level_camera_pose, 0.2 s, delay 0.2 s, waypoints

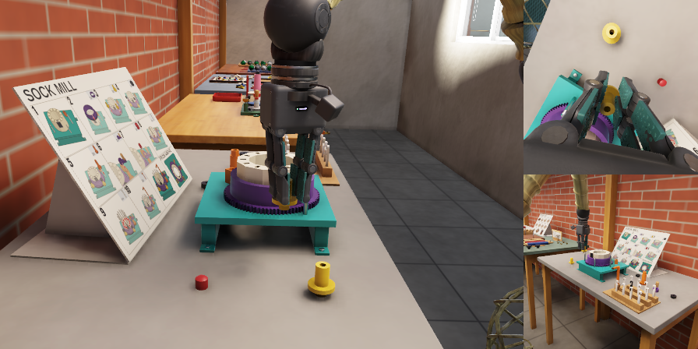R 46 211 617, 0 100 -1, -94 0 -34, 18. Base. Camera 346, 1 30 95, 100 -3 0
R511553404500600499406500466018 B500500500

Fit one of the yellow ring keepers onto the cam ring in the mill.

R517545414501600500406501467009
